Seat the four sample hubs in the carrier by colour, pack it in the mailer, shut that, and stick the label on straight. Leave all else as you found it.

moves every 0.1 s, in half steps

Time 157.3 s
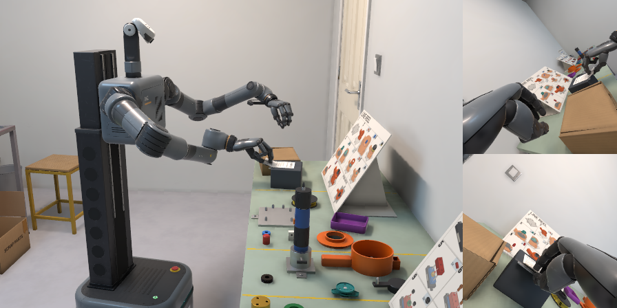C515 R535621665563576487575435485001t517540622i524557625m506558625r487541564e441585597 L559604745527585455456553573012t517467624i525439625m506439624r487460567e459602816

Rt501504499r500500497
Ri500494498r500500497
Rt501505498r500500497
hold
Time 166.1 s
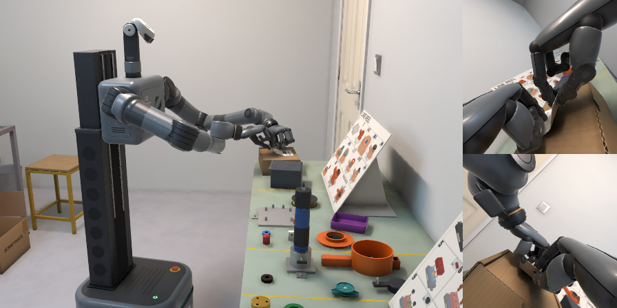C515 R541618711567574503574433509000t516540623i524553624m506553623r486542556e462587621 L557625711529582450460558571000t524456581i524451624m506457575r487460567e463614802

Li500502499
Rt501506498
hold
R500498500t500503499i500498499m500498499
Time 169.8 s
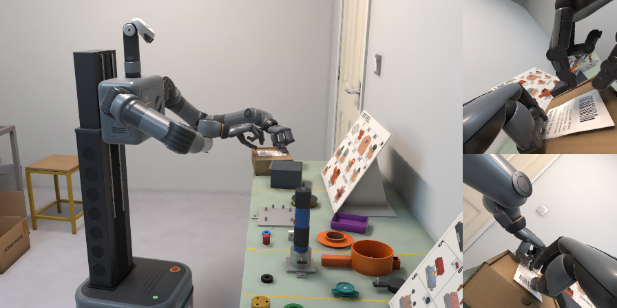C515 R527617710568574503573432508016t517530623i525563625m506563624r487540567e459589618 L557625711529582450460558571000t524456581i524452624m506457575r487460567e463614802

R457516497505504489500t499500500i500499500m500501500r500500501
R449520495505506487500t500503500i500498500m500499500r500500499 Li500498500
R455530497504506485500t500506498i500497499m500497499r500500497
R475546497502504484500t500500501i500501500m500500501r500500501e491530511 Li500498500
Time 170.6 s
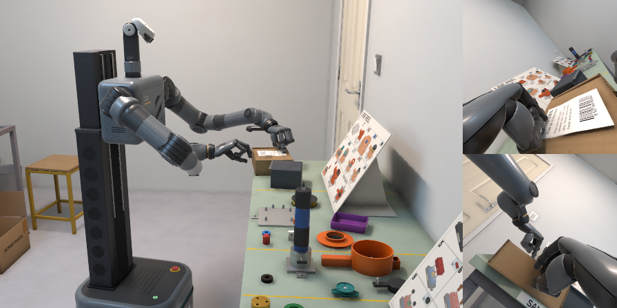C515 R517632709582558502558418502013t517532624i525562624m506561625r487540567e455600621 L557625711529582450460558571000t524456581i524451624m506457575r487460567e463614802

R522514500 L502514498
R524506499
R526506499 L502514498
R530504499m500503501
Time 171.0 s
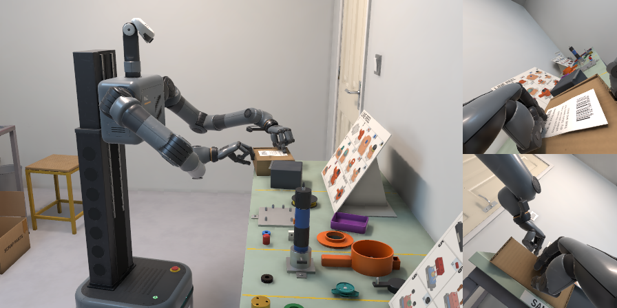C515 R520633710582557503557418502011t517532624i525560624m506559624r487540567e456600622 L557626711529582450460558571000t524456580i524449625m506457575r487460567e463614802

R532504499i500501501 L500516498
R530504499i500502501m500504501
R528502499
R528502499i500503501m500504502 Li500501499
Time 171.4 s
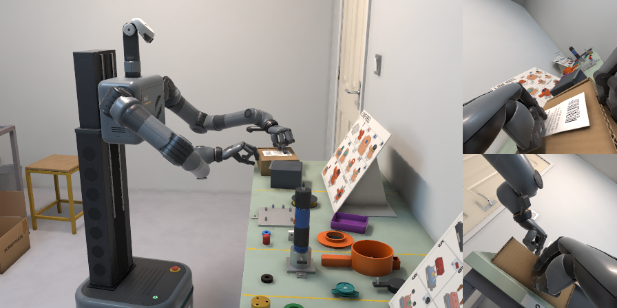C515 R525633710582557503557418502011t517532624i525559624m506559623r487540567e457600623 L557626711529581450460558571000t524456580i524448625m506457575r487460567e463614802

R526502499i500504501m500505502
R518502498 L500516498i500502499
Ri500504501m500505502
Rm500506502 Li500503499
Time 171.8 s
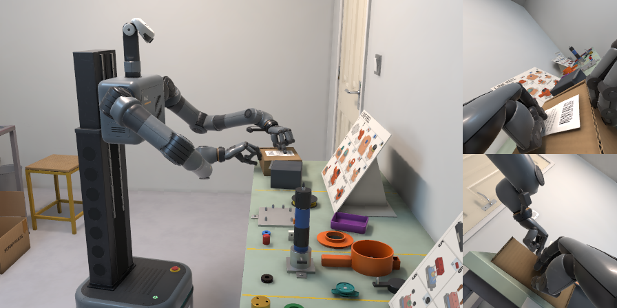C515 R527633710582557503557418502011t517532624i525560624m506560624r487540567e457600624 L558626711529581450460558571000t524456580i524448625m506457575r487460567e463614802

Ri500505502
hold
Rm500506503 L498514498i500504498
Ri501506501 L494512499
Rm500506502 L486512499
L478512500i500504498
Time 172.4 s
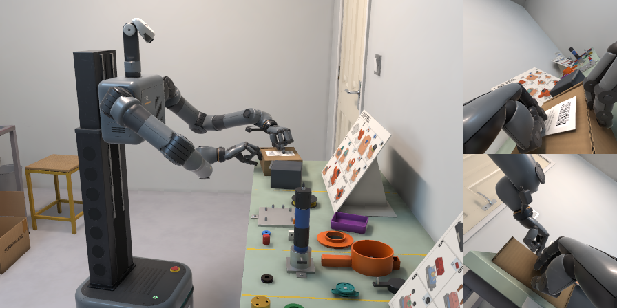C515 R527634710582557503557418502013t517532624i525561625m506561625r487540567e457600624 L556626711529581450460558571000t524456580i524450625m506457575r487460567e462615803

L474512499
L472512499
L472512499
Ri500505501 L474510501
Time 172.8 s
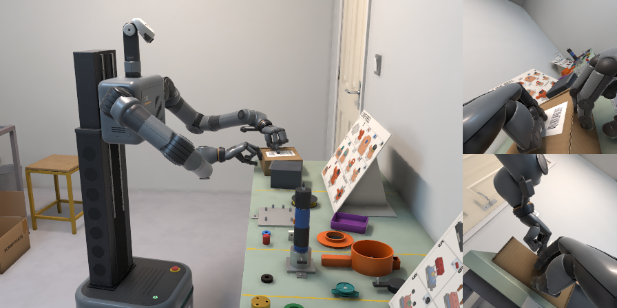C515 R527634710582557503557418502014t517532624i525562625m506562625r487540567e457600624 L550626711529582450460558571000t524456581i524451624m506457575r487460567e458615805

L474508501
L474508501
Rm500503501 L474508499
Ri500503501 L474508499
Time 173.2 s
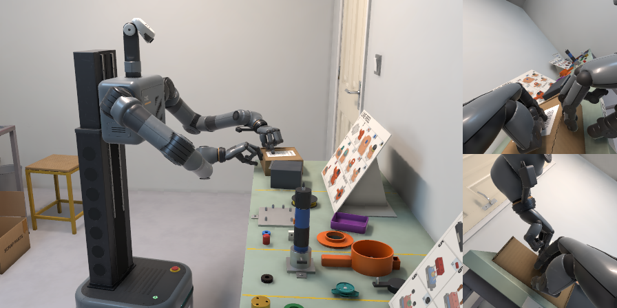C515 R528634710582558503557418502014t517532624i525563625m506563625r487540567e457600624 L545626711529582450460558571000t524456581i524451624m506457575r487460567e454616807

L474506499i500501499
Rm500502501 L474508501
L474508501
Ri500502501 L480506500
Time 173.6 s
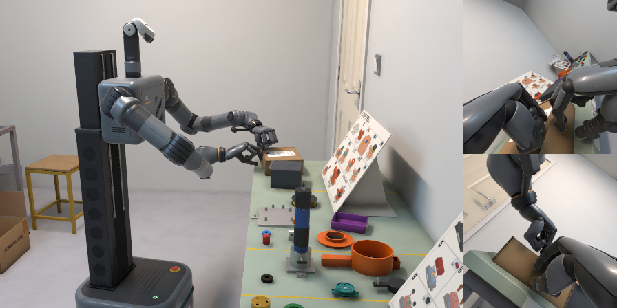C515 R528634710582557503557418502014t517532624i525563625m506563625r487540567e457600624 L540626711529582450460558571000t524456581i524452624m506457575r487460567e450617809

Rm500501501 L490506499i500500499
hold
Ri500502500m500501500
Rm500501500
Rm500500499 Li500499500
hold
R496498498e504494500 L500498498
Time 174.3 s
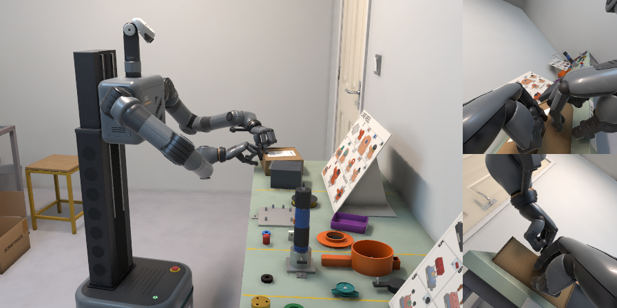C515 R528634710582558503557418502014t517532624i525562625m506562624r487540567e457600624 L539626711529582450460558571000t524456581i524451624m506457575r487460567e450617809

R484492498m500499500 L498482500i500499500
R473484489498500502500t500495500i500505500m500504500 L496466504502498500500
R471472475499498508500t500489500i501509499m500510500 L494454515506496499500i500499500
R477458458500498516500t500485500i501513500m500515500 L487448534512490501500
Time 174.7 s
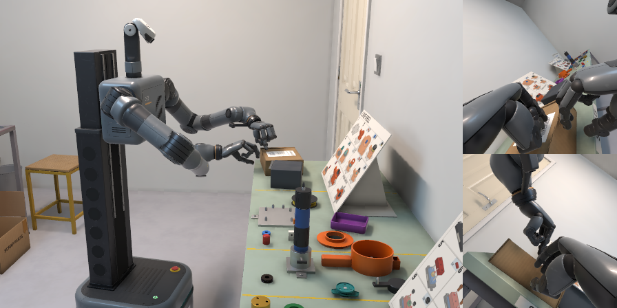C515 R523630707580560503560420502023t517527624i525568625m506566624r487540567e456597619 L538620713529583452458556572000t524456581i524452624m506457575r487460567e450616810

R488446441498496522500t500486500i501512500m500514500e478442428 L480446554518484500500i500499500
R491440431497496526500e471424421 L473444569522480502500
R490438429497496528500e462420424 L472444575524478501500
R490440429497496528500m500501500e452420429 L472442577526476501500
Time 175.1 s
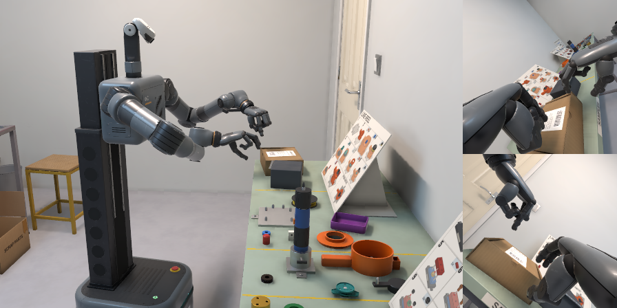C515 R520619693567574504574433505049t517514624i527579625m506580625r487540567e449583603 L534608727534589469448545573000t524456581i524452624m506457575r487460567e446609818

R492440428499496528500e445418436 L472444575526478501500
R493444436499496524500e446426449 L477452565522480502500
R495458452498498518500e456440464 L485468546516486500500e490466523
R498468462499498514500 L491480533512490501500e485406546
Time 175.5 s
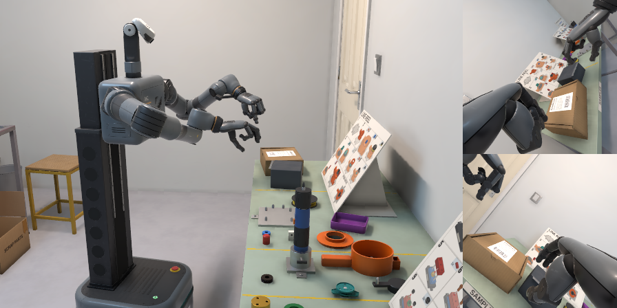C515 R518609681554584505583445508050t517514624i527580625m506580625r487540567e438567592 L529599740537592487438535571000t524456581i524452624m506457575r487460567e443601824

R498474466499498514500 L495486531508492501500e469332564
R496472466498498514500 L492486519506494501500e465308550
R494468462498498514500 L492492501504500502500e482378520
R496470464499498514500 Le496460502
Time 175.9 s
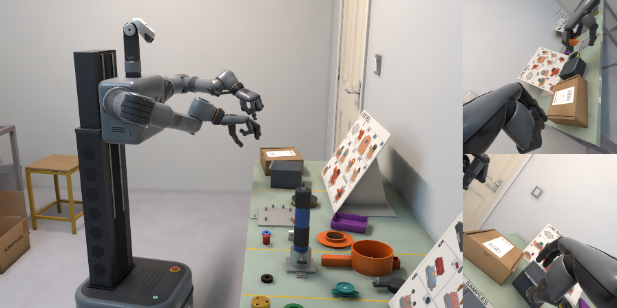C515 R517603674545589505589455510050t517514624i527580625m506580625r487540567e431558588 L528595746537593494435530569000t524456581i524452624m506457575r487460567e437569834

R500482478 L502500498
hold
hold
L500500500
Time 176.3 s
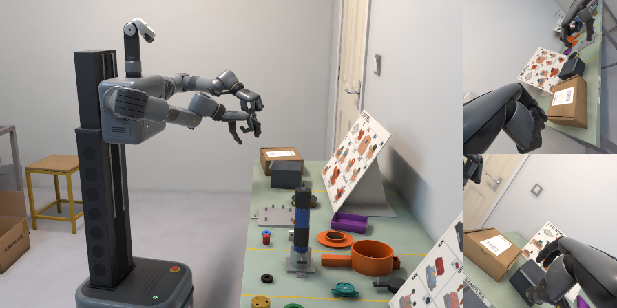C515 R517600670540591505591459511050t517514624i527580625m506580625r487540567e427555587 L528596745536593494435530570000t524456581i524452624m506457575r487460567e437569834

hold
hold
hold
R498500500
hold
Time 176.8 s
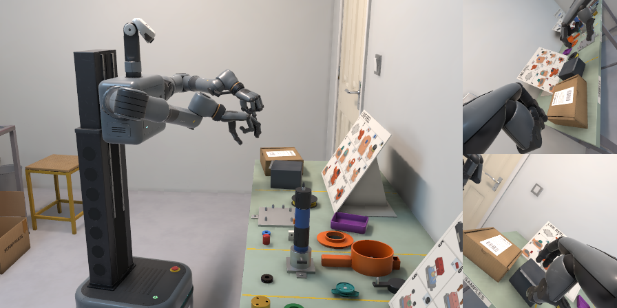C515 R517600670540591505591459511050t517514624i527580625m506580625r487540567e427555587 L528596745536593494435530570000t524456581i524452624m506457575r487460567e437569834

hold
hold
hold
hold
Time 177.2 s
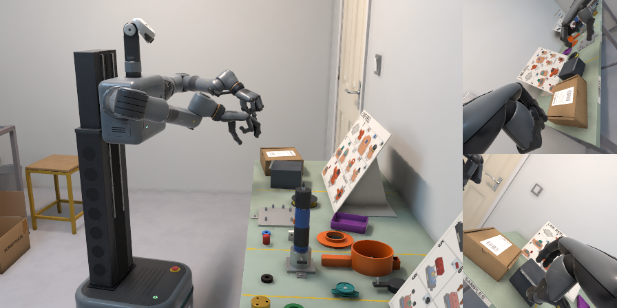C515 R516600670541591505591459511050t517514624i527580625m506580625r487540567e427555587 L528596745536593494435530570000t524456581i524452624m506457575r487460567e437569834

hold
hold
hold
hold
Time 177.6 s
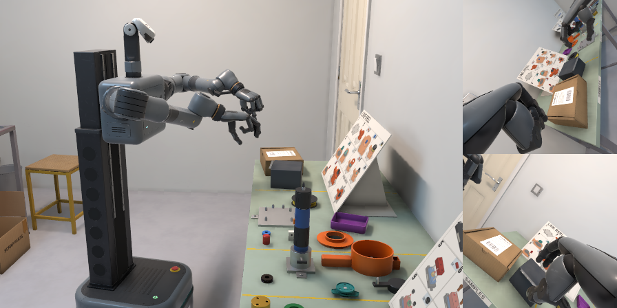C515 R516600670541591505591459511050t517514624i527580625m506580625r487540567e427555587 L528596745536593494435530570000t524456581i524452624m506457575r487460567e437569834

done
